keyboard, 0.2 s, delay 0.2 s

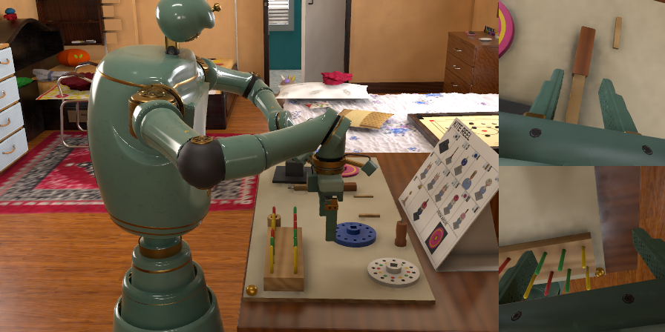R 154 550 1108, -1 100 0, -1 0 -100, 110. L 222 652 1676, 66 75 -6, -8 0 -100, 42. Base. Camera 730, -1 35 94, 100 3 0

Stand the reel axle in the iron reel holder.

L> f1
